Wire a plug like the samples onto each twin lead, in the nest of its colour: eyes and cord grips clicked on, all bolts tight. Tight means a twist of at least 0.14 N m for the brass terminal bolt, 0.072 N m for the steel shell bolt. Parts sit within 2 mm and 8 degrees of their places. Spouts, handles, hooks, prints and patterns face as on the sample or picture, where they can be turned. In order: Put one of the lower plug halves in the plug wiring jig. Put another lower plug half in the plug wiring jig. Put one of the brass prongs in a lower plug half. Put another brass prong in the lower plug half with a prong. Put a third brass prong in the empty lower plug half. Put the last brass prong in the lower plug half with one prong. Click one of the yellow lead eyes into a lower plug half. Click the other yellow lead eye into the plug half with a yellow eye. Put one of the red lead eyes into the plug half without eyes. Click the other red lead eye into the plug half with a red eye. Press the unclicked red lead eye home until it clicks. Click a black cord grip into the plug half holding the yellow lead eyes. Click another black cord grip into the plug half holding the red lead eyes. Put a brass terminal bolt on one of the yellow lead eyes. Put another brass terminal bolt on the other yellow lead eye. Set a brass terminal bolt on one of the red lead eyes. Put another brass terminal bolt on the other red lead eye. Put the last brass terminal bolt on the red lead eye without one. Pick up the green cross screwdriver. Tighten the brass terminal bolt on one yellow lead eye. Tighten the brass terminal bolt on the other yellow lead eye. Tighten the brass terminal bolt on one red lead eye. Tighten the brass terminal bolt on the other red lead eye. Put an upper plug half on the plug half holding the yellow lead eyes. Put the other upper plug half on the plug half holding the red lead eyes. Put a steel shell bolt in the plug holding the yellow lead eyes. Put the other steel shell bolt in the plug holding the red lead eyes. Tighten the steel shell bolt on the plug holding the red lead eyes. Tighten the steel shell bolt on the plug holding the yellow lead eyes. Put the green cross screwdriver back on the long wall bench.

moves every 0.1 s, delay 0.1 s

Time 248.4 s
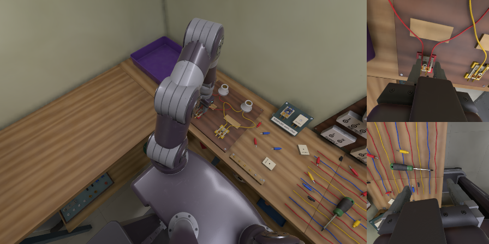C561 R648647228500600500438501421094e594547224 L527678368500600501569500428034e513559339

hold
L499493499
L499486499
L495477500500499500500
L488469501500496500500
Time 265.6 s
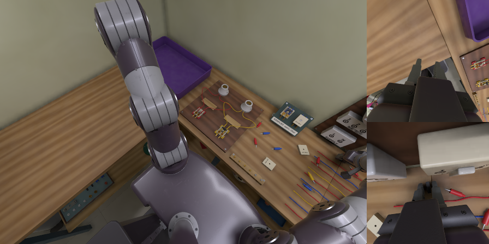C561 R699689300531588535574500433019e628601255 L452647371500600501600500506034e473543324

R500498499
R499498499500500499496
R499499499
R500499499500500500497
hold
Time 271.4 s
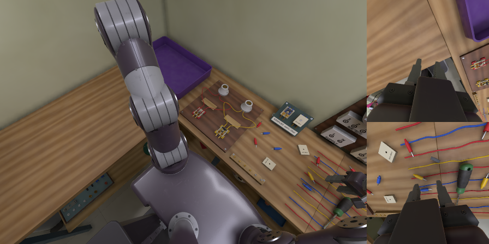C561 R658671268497598519568516429044e617562242 L452647371500600501600500506034e473543324

R493496496
R497498498
hold
hold
hold
hold
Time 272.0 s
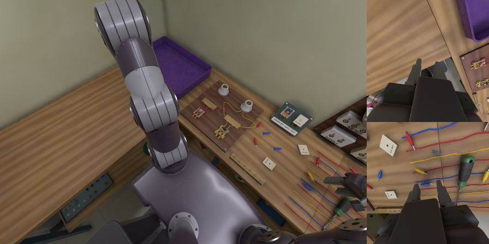C561 R654669267497598519568516429044e615559241 L452647371500600501600500506034e473543324

R502500501501499498500
R506502505503498496500
R511503509504497493500
R516504511504495490500
R520505511503494487500
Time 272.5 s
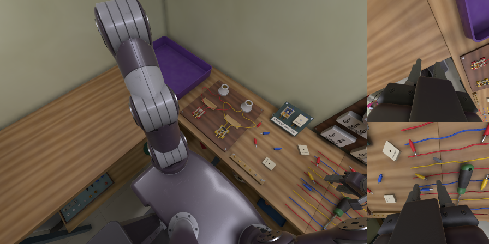C561 R658670270504597523572513432044e615560242 L452647371500600501600500506034e473543324

R525506509502494484500
R529506506500494481500
R531506500496494479500
R532506491491495478500
R532505480486498479500
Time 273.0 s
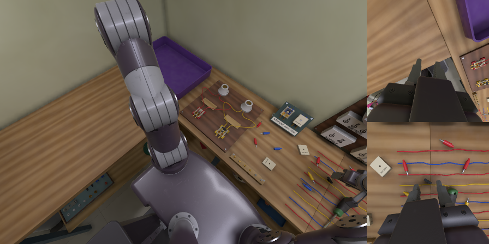C561 R673674273532592523580486442044e617564245 L452647371500600501600500506034e473543324

R529503470481502482500e505510508
R522502462478507487500e501512507 Le500499500
R511501458478512493500e500510506
R502498461484517499500e500507505 Le500499501
R495497469490521503500e500505503 Le500498501
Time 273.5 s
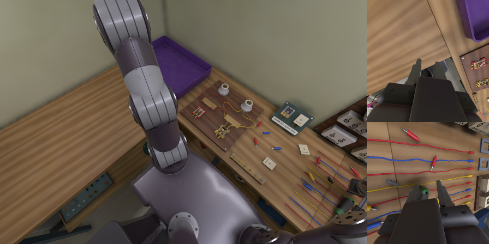C561 R685675255553584487567449446044e618569248 L452646371499600501600500506034e473542324

R491497479497523506500e501503503
R488497489502524507500e501502501
R485498499506523508500e501501501
R483499508509521510500e500501500 Le500499500
R484498514512519510500
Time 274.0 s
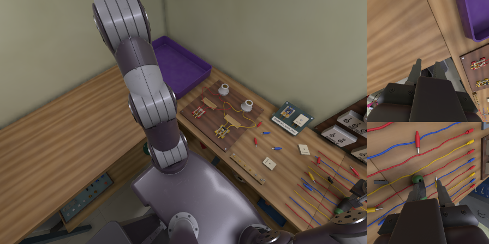C561 R679674249531590469545457422044e619570249 L452646371499600501600500506034e472542325

R484499520513516510500
R485498523513513510500
R488496525513511509500
R490495525513509508500
R492494523512507506500
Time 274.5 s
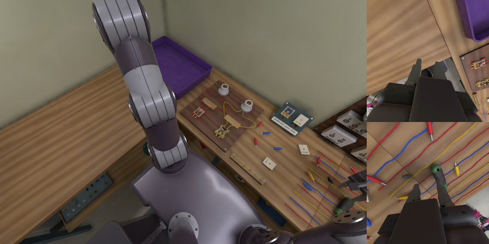C561 R671673261508599486527484405044e619570249 L452646371500600501600500506034e472542325

R494495519510505505500
R496495514508504504500
R498496509505502502500
R499498503503501501500
R500499500e501499499 Le502503497
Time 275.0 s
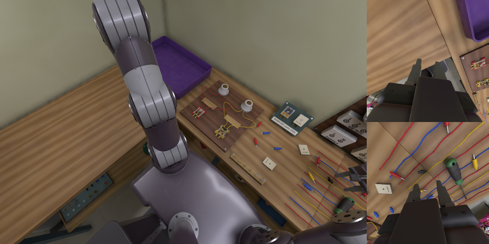C561 R668671270500600499521499402044e619570249 L452646371500600501600500506034e472542325

hold
hold
R500498499
R499494499
R501491501
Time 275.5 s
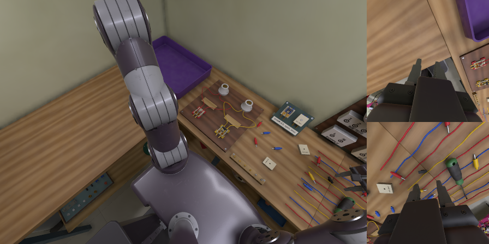C561 R669671270500600500520500402044e619569248 L452646371500600501600500506034e473542324

R507502507
R512517511499499500500
R511524509
R505523505
R501516501
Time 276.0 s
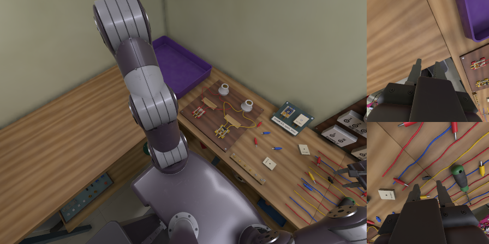C561 R673677274499600499521499402044e622576251 L452646371499600501600500506034e472542324

R499509499
R499504499
hold
hold
hold
hold
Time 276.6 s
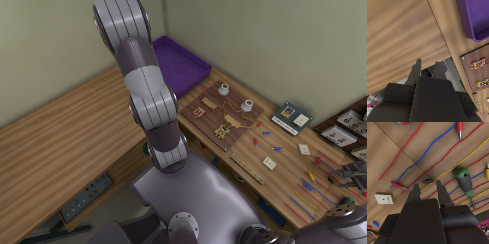C561 R673681274500600499521499402044e623580252 L452646371500600501600500506034e473542324

R499505499500501500500
R499510499
R499513500500501500500
R499513500500502500500
R499511500
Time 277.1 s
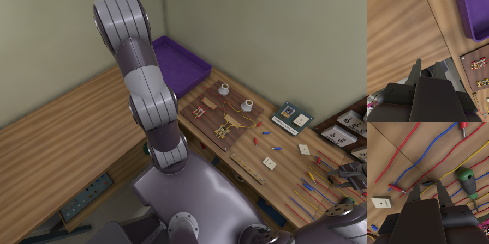C561 R672685274500600499520499402044e624583252 L452646371500600501600500506034e473542324

R500507499
hold
hold
hold
R499499500501500500460
R500499500501500500460
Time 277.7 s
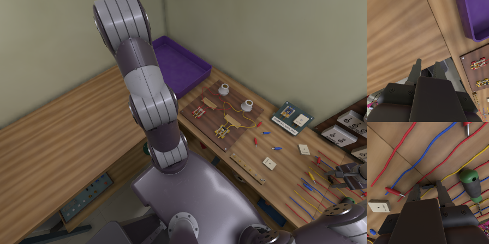C561 R673688274500600499519499402044e625585253 L452646371500600501600500506034e473542324

R500500499500500500460
R499500499500500500490
R499500499500500500490
R500500499500500500490
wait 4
R499494499
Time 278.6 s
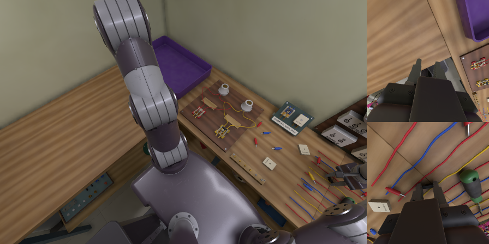C561 R673688275500600500519500402029e625585253 L452646371500600501600500506034e473542324

R499487499
R497477498
R494469497
R488467494
R484471492
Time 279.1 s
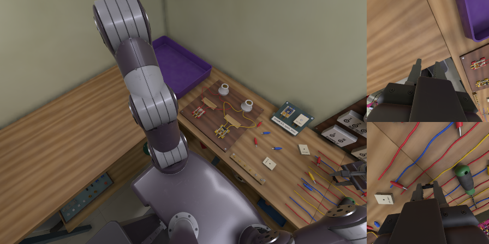C561 R671679274500600500519500402029e622577251 L452646371499600501600500506034e472542324

R483478491
R483485491
R488491493
R493495496
R496498498
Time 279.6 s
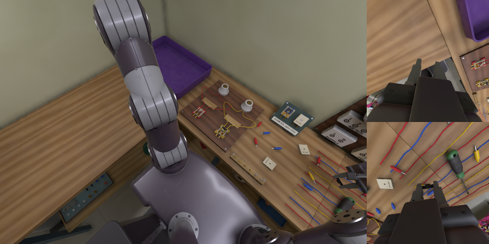C561 R663669270500600500519500402029e616565249 L452646371500600501600500506034e473542324

hold
hold
hold
B500504500
B501516500
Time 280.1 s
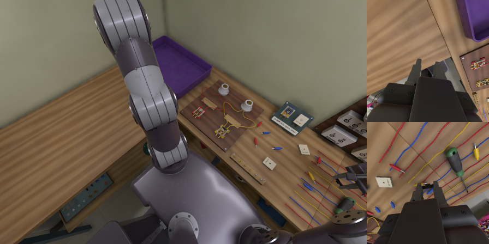C561 R662668270500600500519500402029e616564248 L452646371500600501600500506034e473542324

B501532500
B501544500
B502550500
B502547500
B501536500
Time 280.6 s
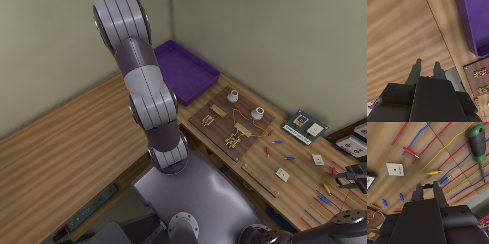C561 R662668270500600499519499402029e618564246 L452646371500600501600500506034e475542322

B501519500
hold
hold
hold
hold
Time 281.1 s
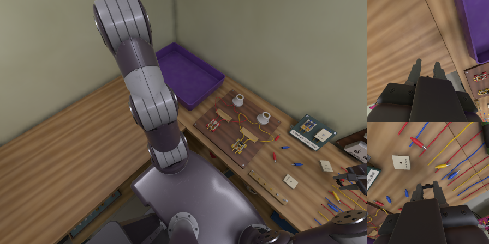C561 R662669270499600500519500402029e615565249 L452645371499600501600501506034e472542324

hold
hold
hold
hold
hold
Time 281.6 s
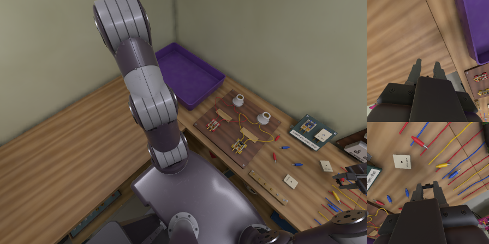C561 R662668270500600499519499402029e616564248 L452646371500600501600500506034e473542324

hold
R499493500
R496489501
R484492509500498500500
R470497519500495500500
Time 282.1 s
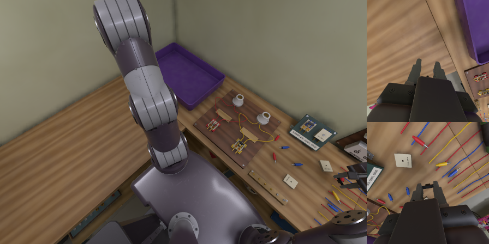C561 R661666271500600500519500402029e614563248 L452646371499600501600500506034e473542324

R459501527500494500500
R452502531500493501500
R449501533501493501500
R448501533501493501500
R449501533501493501500
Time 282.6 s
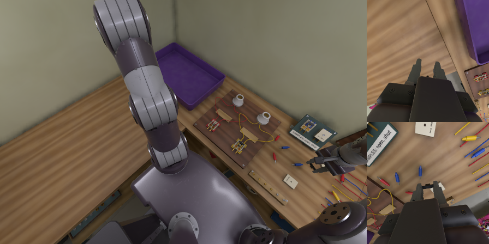C561 R637666287501600499531499405029e603557257 L452646371499600501600500506034e473542324

R449502533500493501500
R449502533500493501500
R449501532501493501500
R449501532501492501500
R449502533501492501500
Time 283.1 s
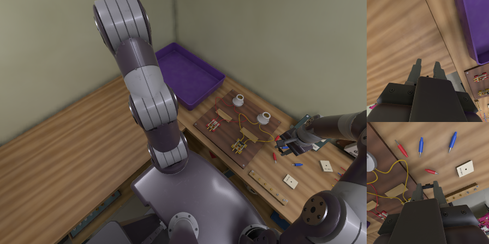C561 R609667305501600499544499410029e588555268 L452646371499600501600500506034e473542324

R449502533501493501500
R450501533501493501500
R449501533501493501500
R449502533501493501500
R449501533501493501500
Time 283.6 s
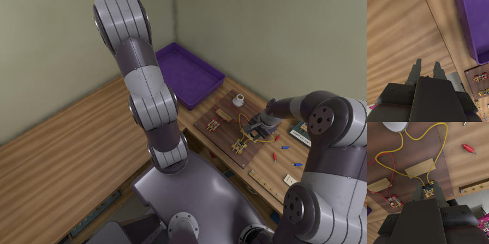C561 R582669324501600499556499417029e572558279 L452646371499600501600500506034e473542324

R449501533501493501500
R450502532501493501500
R452503531501493501500
R458505527501494501500
R465508522501495500500
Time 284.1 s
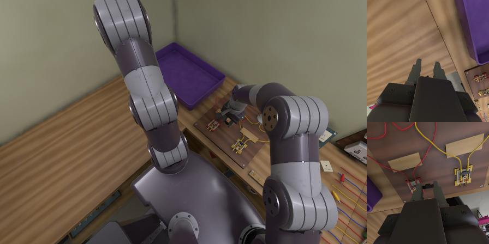C561 R555670341501600499566499425029e557567287 L452646371499600501600500506034e473542324

R475514516501496500500
R485517510501497501500
R494514504
R499509500
R500504499
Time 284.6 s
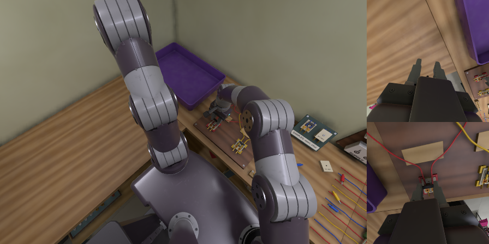C561 R545678347500600500570500428029e550577293 L452646371500600501600500506034e473542323

hold
hold
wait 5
R502501498
R503503498
R502504498
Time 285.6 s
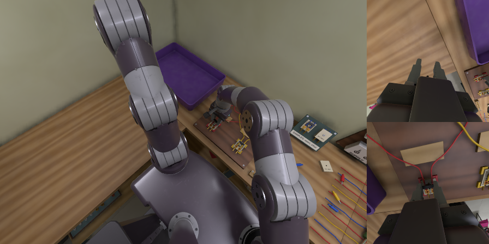C561 R546679347500600500570500428029e550578293 L452646371500600501600500506034e473542324

R501503498
R500502499
R500502499
R500502499
hold
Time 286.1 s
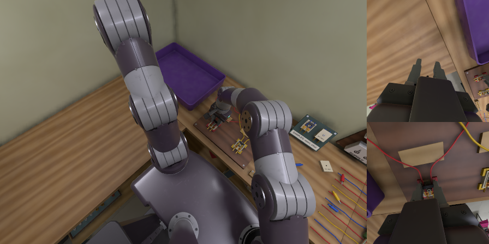C561 R546681347500600500570500428029e550579294 L452646371500600501600500506034e473542324

R500501499
hold
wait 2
R500501499
R500503499
R500504499
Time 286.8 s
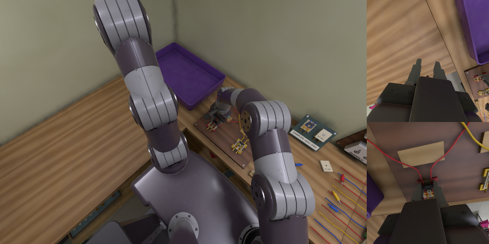C561 R546682347500600500570500428029e550580294 L452646371500600501600500506034e473542324

R501506499
R501508499
R501509499
R501510499
R501512499
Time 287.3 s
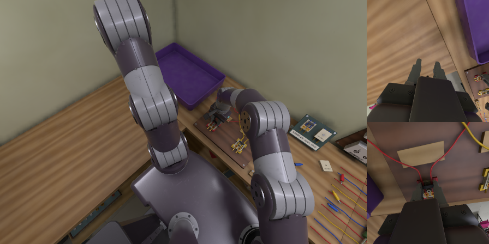C561 R546682348500600500570500428029e551580295 L452646371500600501600500506034e474542325

hold
hold
R501505499
R501501499499500500511
R501500499
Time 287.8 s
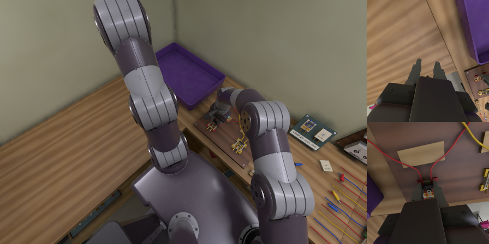C561 R546682348500600500570500428030e550580295 L452646371500600501600500506034e473542324

hold
hold
R500498498
hold
hold
hold
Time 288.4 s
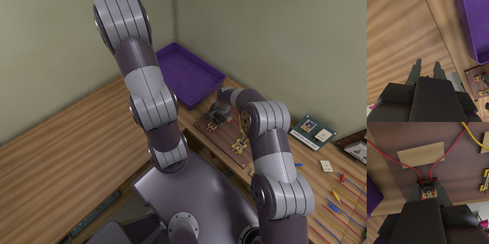C561 R546682347500600499570499428040e550580294 L452646371500600501600500506034e473542324

R500493498
R500485497500501500500
R503474493500502500500
R508467486500504500500
R516468471500510500500
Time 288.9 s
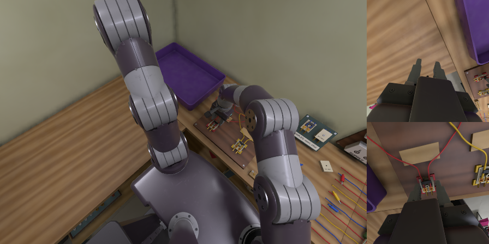C561 R547674345500600500568500427040e551575292 L452646371500600501600500506034e473542323

R523475457500515500500 L500498498
R528483449500517500500 L501493498
R530489446499518500500 L503489497500502500500
R530492446499519500500 L514493489500511500500
R530493446499519500500 L527500481500522500482
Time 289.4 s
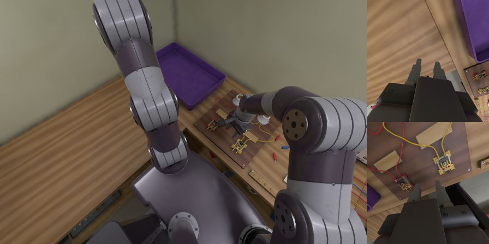C561 R561664322500600501544501410040e558555277 L454643370500600501600500502034e474541322

R530493445499519499500 L535504483500530500500
R532493446499519499500e516480474 L538505491500534500500e508499497
R541493458499521500500 L541506500500536500500
R550492471499522500500 L545506506500537500500
R555493475498521500500 L550506507500536499500
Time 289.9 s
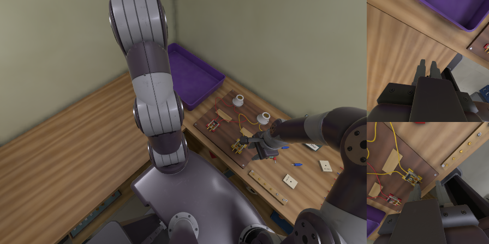C561 R580660297500600501508501400040e568544263 L474647366499600501583501445016e483539319

R555493472499519499500 L555505504500535499500
R554493467499517499500 L558504499501533499500
R551494463499516499500 L559504494501530499500
R547494459499515499500 L559504489500528499500
R544494455499514499500 L558503486500526499500
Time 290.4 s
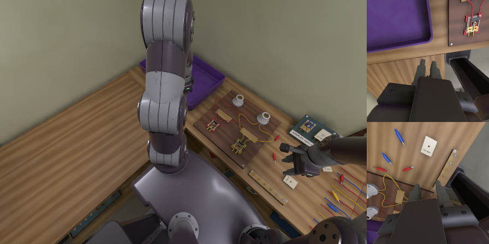C561 R608657280499600500475500403040e581542252 L504650366499600501536501407016e494540321

R540495452499513498500 L556503481500524499500
R536495449499513498500 L555503476500523498500
R531495445499513499500 L553503470500522498500
R527495443499513500500 L550503467500522499500
R521495442499513499500 L546503463499522499500
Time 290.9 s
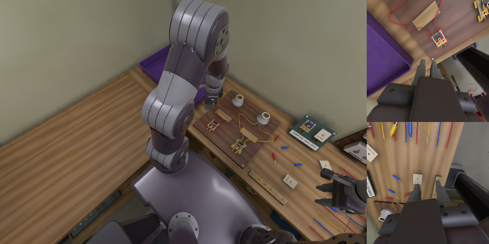C561 R627654253499600500452500413040e590540238 L534652353499600501491501400016e508541318

R517494440499513499500 L544503460499522499500
R511494439498514499500 L540504456499523498500
R507494439498515500500 L536504453499524498500
R501493438499516500500 L532504450499525499500
R496493438499517500500 L528504448499527499500
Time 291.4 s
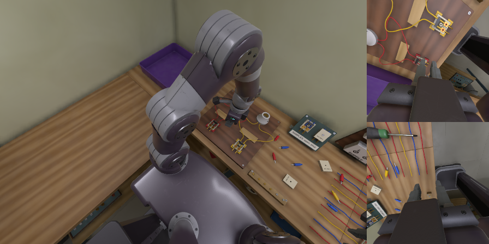C561 R634651222499600501430500428040e591539223 L556655330500600501449501414016e519542309

R490492440498519500500 L523504446499530499500
R489492443498521500500 L519505445499533499500
R499492451498519500500 L514506447499535499500
R510494459499515500500 L509506450499536499500
R514495468499511500500 L507506456499537500500
